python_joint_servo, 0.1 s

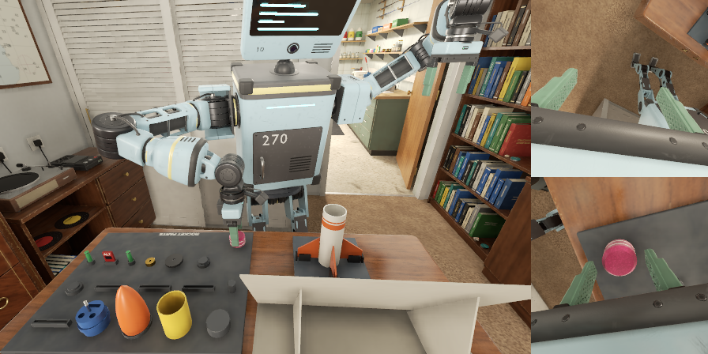R joints 104 56 -111 130 -101 75 -1, 335 -235 49, 0 1 -100, 97 -25 0, 67. L joints 2 118 42 106 -53 109 -145, 317 392 420, 0 0 -100, 0 -100 0, 110. Torso joints 501. Base. Camera 910 -275 521, -87 20 -45, 23 97 -2
right.servo_j([1.819, 0.984, -1.931, 2.263, -1.761, 1.301, -0.018])
right.gripper.move(0.067)
left.servo_j([0.043, 2.066, 0.731, 1.843, -0.918, 1.895, -2.533])
left.gripper.move(0.110)
torso.move(0.501)
base.move(0.000, 0.000, 0.000)

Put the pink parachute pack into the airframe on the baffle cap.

right.servo_j([1.793, 0.976, -1.940, 2.250, -1.790, 1.283, -0.015])
